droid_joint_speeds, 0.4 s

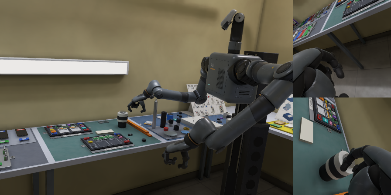R joints -10 34 -7 118 1 -73 35, 488 -394 129, -1 -19 -98, 95 -30 5, 36, tips 17 10 113, 27 82 115, 6 43 74, -13 40 66. L joints 22 98 -70 108 -42 9 115, 439 339 100, 1 0 -100, -84 55 -1, 16, tips 17 -24 108, 26 -69 109, 6 -44 75, -13 -40 66. Torso joints 701. Base. Camera 766 1241 588, -20 -96 -21, -98 19 8

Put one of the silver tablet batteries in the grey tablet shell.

[-0.40, -0.08, 0.61, 0.08, 0.31, 0.05, 0.08, 0.63, 0.000, 0.000, 0.000, 0.000, 0.000, 0.000, 0.000, 0.000, 0.000, 0.000, 0.000, 0.000, 0.00, 0.00, 0.00, 0.00, 0.00, 0.00, 0.00, 0.83, 0.000, 0.000, 0.000, 0.000, 0.000, 0.000, 0.000, 0.000, 0.000, 0.000, 0.000, 0.000, 0.001, 0.000, 0.000, 0.000]
